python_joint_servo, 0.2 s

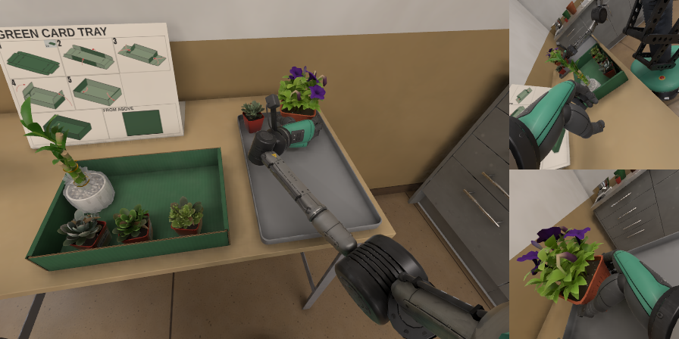R joints 40 3 -26 65 -58 -74 161, 701 -250 863, 93 -20 -30, -21 -98 0, 93, tips 15 -10 123, 20 103 125, 4 93 125, -12 92 122, -28 91 108. L joints 70 61 -38 53 105 -111 -96, 483 471 964, 0 -7 -100, 2 100 -7, 37, tips 15 -21 124, 21 -73 126, 4 -73 125, -12 -73 121, -27 -75 109. Torso joints 233. Base. Head -10 40. Camera 142 -15 1283, 66 -13 -74, -17 -98 2
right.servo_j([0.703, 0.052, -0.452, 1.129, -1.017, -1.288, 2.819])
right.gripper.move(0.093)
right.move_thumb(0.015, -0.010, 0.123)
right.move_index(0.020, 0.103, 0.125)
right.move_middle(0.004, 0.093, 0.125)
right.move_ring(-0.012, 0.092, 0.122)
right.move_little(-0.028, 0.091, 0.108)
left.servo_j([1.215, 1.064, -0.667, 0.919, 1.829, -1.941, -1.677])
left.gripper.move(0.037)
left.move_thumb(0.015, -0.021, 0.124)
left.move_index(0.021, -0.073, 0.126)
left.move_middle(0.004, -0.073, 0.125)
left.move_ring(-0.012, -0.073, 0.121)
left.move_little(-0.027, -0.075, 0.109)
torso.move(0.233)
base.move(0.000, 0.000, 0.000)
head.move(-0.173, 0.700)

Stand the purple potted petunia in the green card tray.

right.servo_j([0.704, 0.051, -0.451, 1.127, -1.014, -1.286, 2.818])
right.gripper.move(0.080)
right.move_thumb(0.015, 0.015, 0.125)
right.move_index(0.020, 0.088, 0.128)
right.move_middle(0.004, 0.072, 0.123)
right.move_little(-0.028, 0.091, 0.109)
left.servo_j([1.216, 1.063, -0.667, 0.917, 1.829, -1.941, -1.678])
left.move_index(0.021, -0.072, 0.126)
head.move(-0.172, 0.700)
